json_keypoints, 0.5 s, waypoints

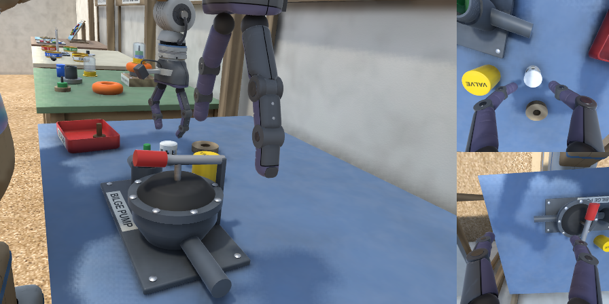R 334 -226 221, 0 0 -100, 0 100 0, 126, tips 0 -74 146, 0 74 147. L 395 216 87, -1 0 -100, -44 90 0, 53, tips 0 35 146, 0 -34 146. Base. Camera 211 -495 305, 40 85 -34, 91 -39 10
{"right": {"points": [334.6, -225.9, 340.9, 334.5, -299.1, 220.9, 334.4, -153.0, 220.8], "thumb": [0.0, -74.4, 146.1], "index": [0.0, 73.7, 146.7]}, "left": {"points": [395.8, 216.1, 206.6, 379.1, 248.9, 86.7, 410.9, 183.3, 86.5], "thumb": [0.0, 35.1, 145.9], "index": [0.0, -34.3, 146.5]}, "base": [0.0, 0.0, 0.000]}

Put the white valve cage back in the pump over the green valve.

{"right": {"points": [334.5, -226.4, 340.7, 334.4, -299.6, 220.9, 334.3, -153.5, 220.6]}, "left": {"points": [396.6, 216.6, 165.2, 380.2, 249.9, 45.3, 412.6, 183.9, 45.1], "thumb": [0.0, 35.5, 145.7], "index": [0.0, -34.9, 146.2]}, "base": [-0.1, 0.1, 0.000]}
